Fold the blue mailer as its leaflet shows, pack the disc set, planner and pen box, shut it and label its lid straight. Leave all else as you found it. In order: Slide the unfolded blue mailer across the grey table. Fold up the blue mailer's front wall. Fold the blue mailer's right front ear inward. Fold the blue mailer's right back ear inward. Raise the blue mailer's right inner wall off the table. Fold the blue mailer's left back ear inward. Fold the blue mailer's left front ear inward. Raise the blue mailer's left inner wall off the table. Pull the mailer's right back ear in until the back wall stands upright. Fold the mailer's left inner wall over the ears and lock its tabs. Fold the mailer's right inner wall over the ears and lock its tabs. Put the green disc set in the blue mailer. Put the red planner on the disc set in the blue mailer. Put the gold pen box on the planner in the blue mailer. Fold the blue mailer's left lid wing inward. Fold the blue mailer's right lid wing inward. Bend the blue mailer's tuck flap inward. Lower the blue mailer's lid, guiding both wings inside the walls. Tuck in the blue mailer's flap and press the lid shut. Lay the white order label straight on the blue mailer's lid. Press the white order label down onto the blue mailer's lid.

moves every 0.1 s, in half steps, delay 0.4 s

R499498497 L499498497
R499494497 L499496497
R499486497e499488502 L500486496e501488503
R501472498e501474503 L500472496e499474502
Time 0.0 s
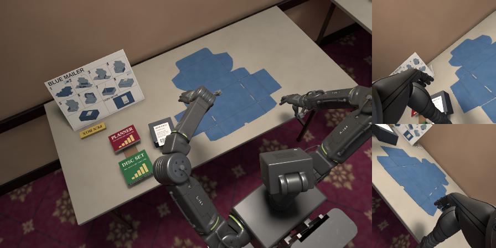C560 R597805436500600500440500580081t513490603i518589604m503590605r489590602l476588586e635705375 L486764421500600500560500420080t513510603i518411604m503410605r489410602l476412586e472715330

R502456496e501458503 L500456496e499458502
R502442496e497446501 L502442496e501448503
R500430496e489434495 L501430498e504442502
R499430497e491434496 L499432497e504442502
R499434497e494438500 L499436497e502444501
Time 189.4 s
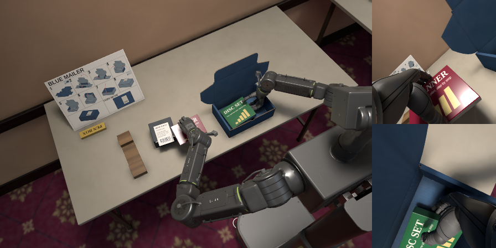C560 R552825462419558490558581507051t513508604i518571605m503572605r490572602l477574591e638767427 L480804414487596525544528414080t513514602i518406602m503407604r490408601l476414587e482761308

R515458491498496514500
hold
R503492497 Lt497487502m501511502
hold
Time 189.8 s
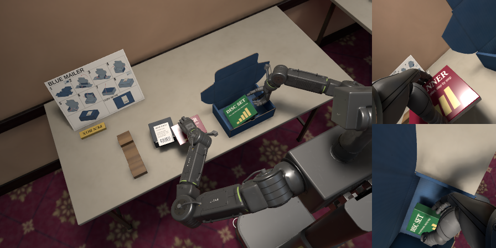C560 R557809460413548490548588505051t513508604i518571605m503571605r490572602l477573591e651765427 L480804414487596525544528414080t513514602i518406602m503407604r490408601l476414587e482761308

hold
hold
hold
hold
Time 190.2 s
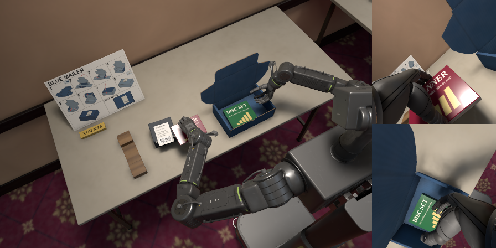C560 R559804459410543489542591505051t513508604i518571605m503571605r490571602l477573591e655764427 L480804414487596525544528414080t513514602i518406602m504407605r490408601l476414587e482761308

R502500496
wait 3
R504496500504496502500 L514496503
R508496501508492501500 L530498510
R516494504517484501500 L560500523
R521494507526478500500 L587502531
R527494507532472500500 L605504539
R530492506534470501500e532484502 L615504545
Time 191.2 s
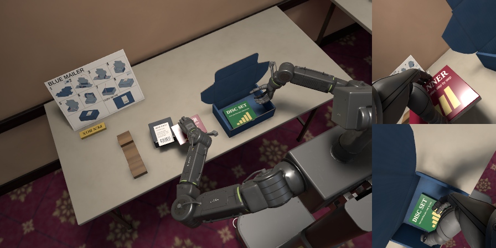C560 R559804459410542488542591506051t513508604i518571605m503571605r490571602l477573591e655765427 L480804414487596525544528414080t514514602i518406602m504407605r490408601l476414587e482761309

R530492506535468499500 L620506550
R529492503535466499500 L621506554498500499500e556554584
R530494501536466497500 L619508558496500498500e560548590
R530492500536464497500 L615508562494500498500e564540596
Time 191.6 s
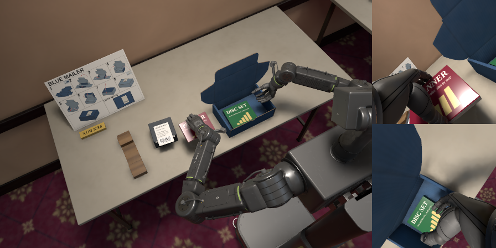C560 R562804459412544483540589524051t513508604i518571605m503571605r490571602l477573591e659763427 L493805419487596525544528414080t514514602i518406602m504407605r490408601l476414587e488770317

R530492500536464496500 L613510568495502496500e570532598
R531492498535464495500 L609510571493502495500e575524600
R530494495535464495500 L608510575493502495500e578516599
R530494495535464495500 L606512574493500497500e583508599
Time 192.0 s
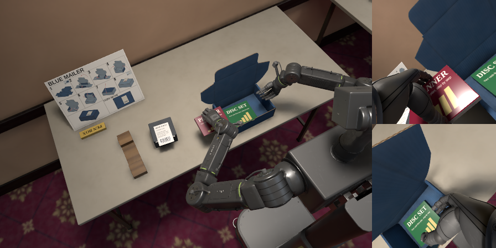C560 R566803460416549476534581547051t513508604i518571605m503571605r490571602l477573591e665760427 L512806428488596523544526414080t514514602i518406602m504407605r490408601l476414587e497779330

R531494493533464494500 L602518572491500496500e582502594
R532494491533464494500 L594528567490500494500
R532494490533464494500 L570546550486500492500
R531494489533464494500 L545566534482500491500
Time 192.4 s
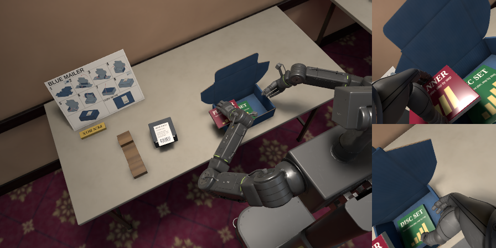C560 R571802460422555471526571565051t513508604i518571605m503571605r490571602l477573591e669758427 L527809438490597520544522413080t514514602i518406602m504407605r490408601l476414587e506782342

R531494487532464491500 L522580515480500490500t495487502i500517504r501507502
R529494486532464491500 L507582505483500489500
R530494484532462491500 L500570500489500491500
R530494484532462491500 L497552497493500495500
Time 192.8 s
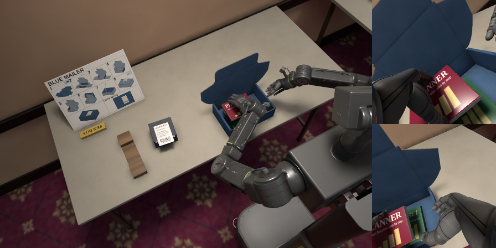C560 R576802459430563467514557581051t513508604i518571605m503571605r490571602l477573591e674756425 L542813449492599514545516412080t514514602i518406602m504407605r490408601l476414587e519782356

R533494483532462491500 L500532496
R534496481532462491500 L500520496
R534496481532462491500
R534496480531464489500
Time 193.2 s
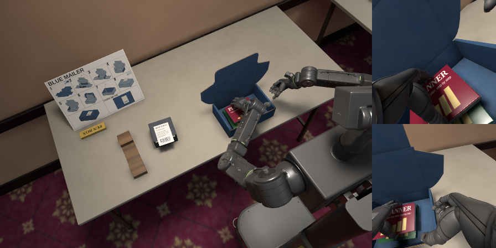C560 R581802458440572466498541591051t513508604i518571605m503571605r490571602l477573591e679753424 L545826452498600504546505411080t513514602i518407602m504407605r490408601l476414587e525782359

R533494479531464489500
R533494479531462489500
R531494476530462491500
R532494474530462491500
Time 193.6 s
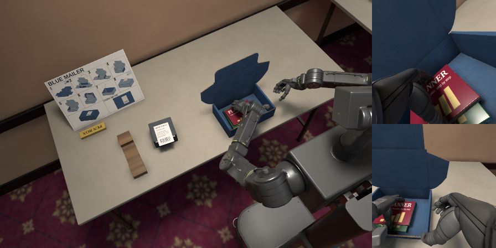C560 R587801455450581468480525595051t513508604i518571605m503571605r490571602l477573591e685750422 L545831451499600503545503411080t513515602i518407602m504408605r490408601l476414587e526783359

R532494474530462491500
R532494474531462489500
R532494474531462489500 Lt497487502
R531494472531462489500
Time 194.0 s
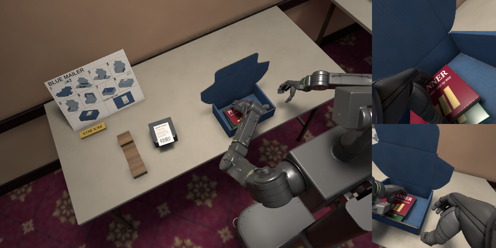C560 R593801452463589474460509591051t513508604i518571605m503571605r490571602l477573591e691745419 L545831451499600503546503411080t513515602i518407602m504408605r490408601l476414587e526783359

R529492471530462491500
R530490469530462491500t500497500i500502500m500502500r500503500l500502500
R530490469530462491500t500492500i500508500m500508500r500508500l500507498
R529490466530462491500t500486500i500513500m500513500r500511500l500510496
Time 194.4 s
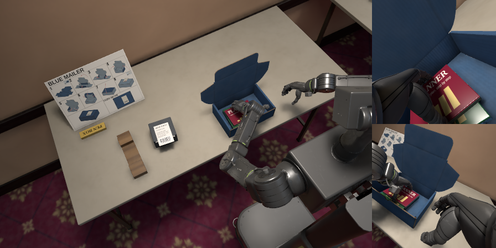C560 R598800449471594482444499583051t513508604i518571605m503571605r490571602l477573591e695742416 L545831451499600503546503411080t513515602i518407602m504408605r490408601l476414587e526783359

R528490468530464491500t500484498i500513499m500516500r500512500l500512495
R526490469527466492500t500489498
R520492473523472492500i500506499r500506500
R515494480518478494500r500505500
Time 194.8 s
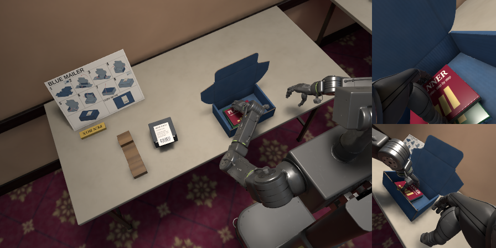C560 R604799445480598494426489567061t512503605i518577605m503577605r490577602l477578590e700737412 L545831451499600503545503411080t513514602i518407602m504408605r490408601l476414587e526783359

R508496486
hold
Lt498487503r500507502
hold
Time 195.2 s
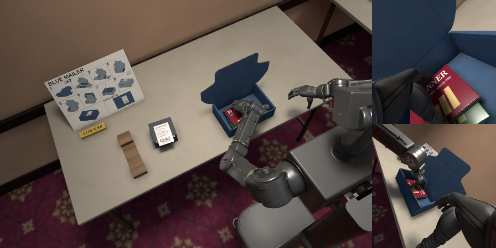C560 R608798441484599505416484552081t512490603i518588604m503590605r490587602l477588586e703733410 L545831451499600503545503411080t513514602i518407602m504408605r490408601l476414587e526783359

hold
hold
hold
R497498497
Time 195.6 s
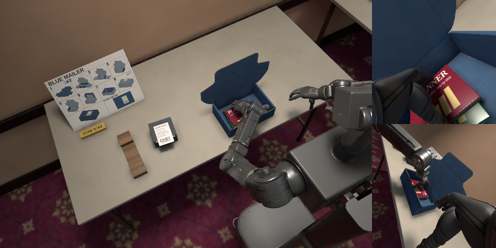C560 R609798440485599508413483546081t512489603i518590604m503590605r489591602l477588586e704732409 L545831451499600503545503411080t513515601i518407602m504408605r490408601l476414587e526783359

hold
hold
R497498497
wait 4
L499500497t499490502i499510503m500507501r500505501
Lt500497501i500503501m500502500r500501500
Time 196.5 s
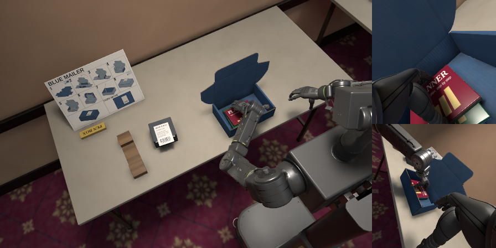C560 R609798440485599508413483546081t512489603i518590604m503590605r489591602l477588586e704732409 L545831451499600503545503411080t513516601i518408602m504409605r490409601l476414587e526783359

Lt500501500i500499500m500499500r500499500
Lt499502499i500499499m500499499r500499499l500499499
Lt499501499i500499499m500498499r500498499l500498499
Lt500502498i500498498m500497498r500497498l500497498
Lt499504497i500494496m500493495r500493496l499491494
Lt499503498l500492494
Lt500501499i500497499
Lt500499500m500499499
L499496497i500501501l500497498
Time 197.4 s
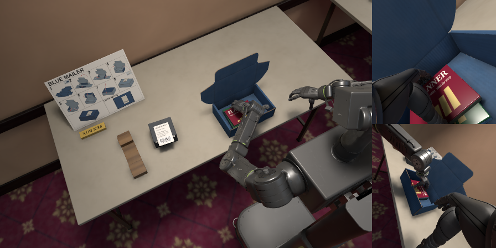C560 R609798440485599508413483546081t512489603i518590604m503590605r489591602l477588586e704732409 L545831451499600503545503411080t513519599i518405601m504406604r490406600l477414587e526783359

L499488497
L499474497502500501500l499497498
L499448497506500502500l499497497e484492502
L498422495512500507500e475490498
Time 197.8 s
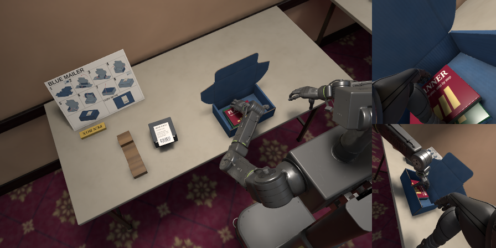C560 R609798440485599508413483546081t512489603i518590604m503590605r489591602l477588586e704732409 L545831451498600503545503411080t513521597i518400598m504400599r490400596l477408583e526783359

L490402487520500510500r499500500
L477396473525500513500
L452412454525500513500
L429436436523500512500
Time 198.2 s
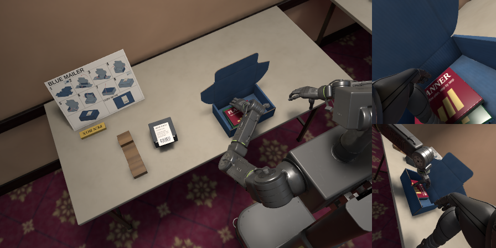C560 R609798440485599508413483546081t512489603i518590604m503590605r489591602l477588586e704732409 L545826451498600505545505411080t513521597i518401599m504400599r490400596l477405580e525783359

L413456423521500511500
L405466415520500510500e416496400
L401472414518500509500e417486397
L401474414518500509500e419478391
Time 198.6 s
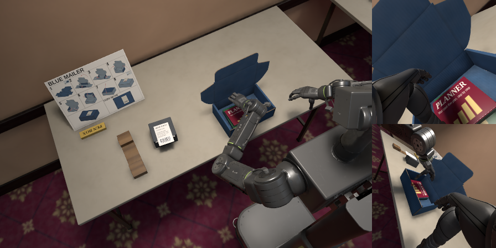C560 R609798440485599508413483546081t512489603i518590604m503590605r489591602l477588586e704732409 L540811448491598517545519413080t513521597i518401599m504400599r489400596l477405581e518782355

L401476414518500509500e425470387
L403474415518500509500e430464387
L405474415518500509500e438456388
L411476422516500509500e446452395
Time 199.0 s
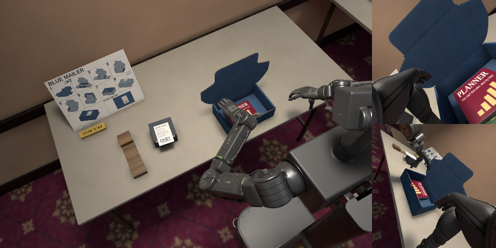C560 R609798440485599508413483546081t512489603i518590604m503590605r489591602l477588586e704732409 L525806436486595528543531415080t513521597i518401599m504400599r489400596l477405581e505782340

L429482436514500508500e459456416
L449486455e472464441
L472492473505500504500
hold
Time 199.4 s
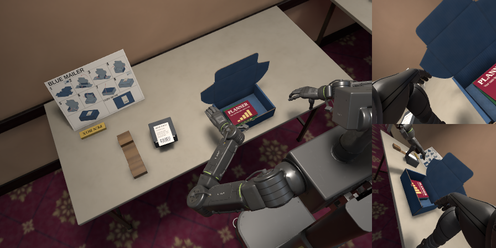C560 R609798440485599508413483546081t512489603i518590604m503590605r489591602l477588586e704732409 L510802423482591537541541419080t513521597i518401599m504400599r489400596l477405580e494777322

hold
hold
hold
hold
